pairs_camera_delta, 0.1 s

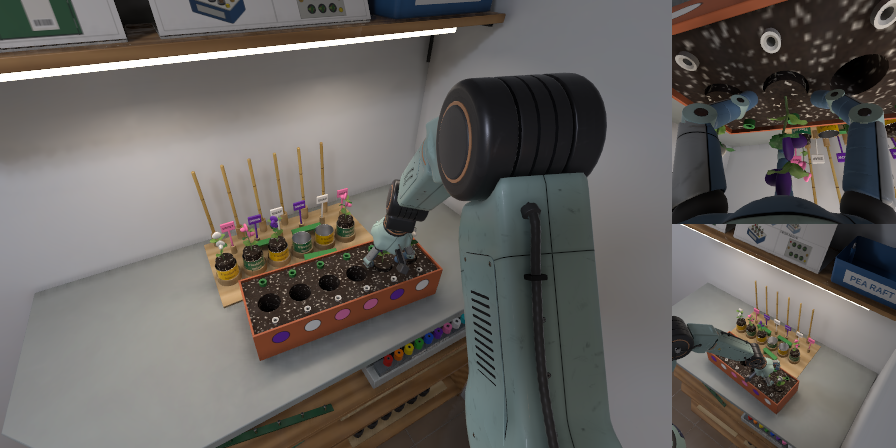R 122 76 845, -7 48 87, -94 -33 10, 68, tips 0 -42 146, 37 21 146, -36 21 146. Base. Camera 1574, 0 -77 -63

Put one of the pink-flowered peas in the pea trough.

position x=+0 y=-2 z=-1 thumb thumb_x=+0 thumb_y=-1 thumb_z=+0 index index_x=+0 index_y=+0 index_z=+0 middle middle_x=+0 middle_y=+0 middle_z=+0
